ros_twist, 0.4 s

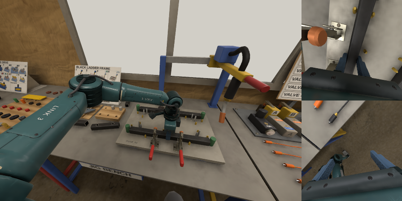R 193 -496 73, 1 0 -100, -50 -87 0, 110. L 467 -7 39, -1 0 -100, 100 0 -1, 30. Base. Camera 117 17 464, 83 16 -54, 19 -98 0

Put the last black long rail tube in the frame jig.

right_twist: {linear: {x: 0.000, y: 0.000, z: 0.000}, angular: {x: 0.00, y: 0.00, z: 0.00}}
right_gripper: {position: 0.110}
left_twist: {linear: {x: 0.000, y: 0.000, z: -0.005}, angular: {x: 0.00, y: 0.00, z: 0.00}}
left_gripper: {position: 0.041}
cmd_vel: {linear: {x: 0.000, y: 0.000}, angular: {z: 0.000}}
